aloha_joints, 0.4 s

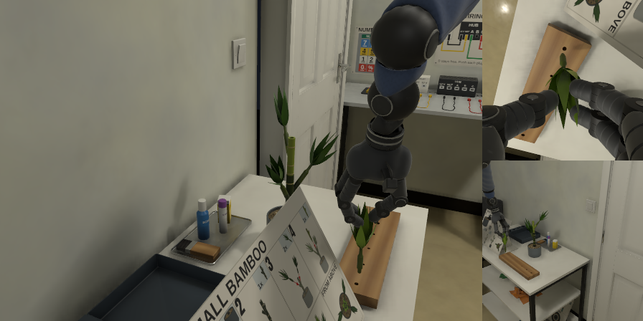R joints -7 119 -16 131 -67 -2 141, 427 -658 203, -5 -27 -96, 98 -18 0, 11, tips 0 -16 176, 15 16 178, -15 19 178. Torso joints 687. Base. Camera 733 18 613, -8 -92 -39, -100 9 -1
[-0.115, 2.081, -0.272, 2.282, -1.166, -0.037, 2.459, 0.07, 0.000, -0.016, 0.176, 0.015, 0.016, 0.178, -0.015, 0.019, 0.178, 0.687, 0.000, 0.000, 0.000]

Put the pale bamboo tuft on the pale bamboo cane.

[-0.068, 2.106, -0.289, 2.271, -1.165, 0.011, 2.371, 0.00, 0.000, 0.005, 0.167, 0.015, -0.001, 0.171, -0.015, 0.004, 0.172, 0.687, 0.000, 0.000, 0.000]
